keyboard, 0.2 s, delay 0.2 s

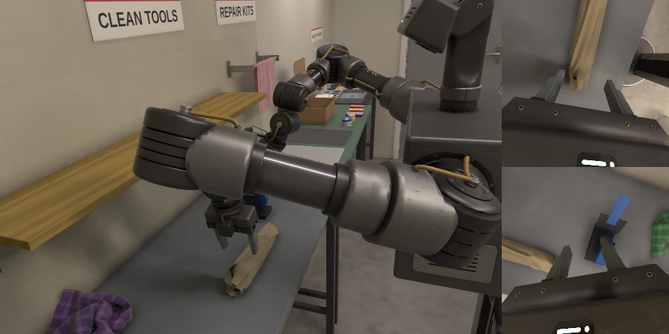R -29 480 1064, -51 85 9, -11 -18 98, 51. L -68 520 761, 9 97 22, 93 0 -37, 70. Base. Camera 637, -3 38 92, 100 8 0

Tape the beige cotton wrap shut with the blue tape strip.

R> a8 f3 w14 k1 e5 j5 x3
